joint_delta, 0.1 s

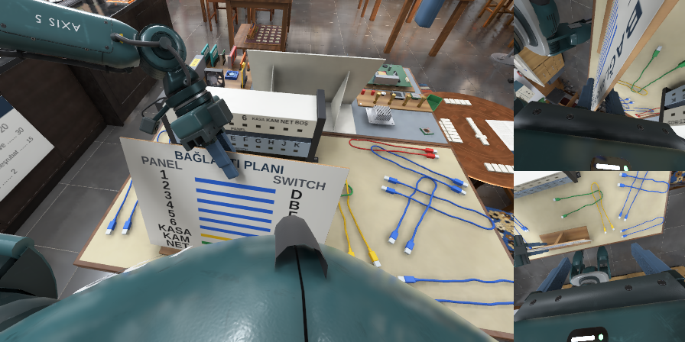R joints 151 37 -117 97 -43 99 -128, 377 -178 506, 0 0 -100, 0 -100 0, 110. L joints 120 43 -127 114 -35 55 -47, 350 89 263, -32 -52 -79, 94 -4 -35, 21. Torso joints 458. Base. Head 8 52. Camera 104 10 578, 61 9 -79, 14 -99 0

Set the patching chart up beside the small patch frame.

L500499500500500500500479 B500500500
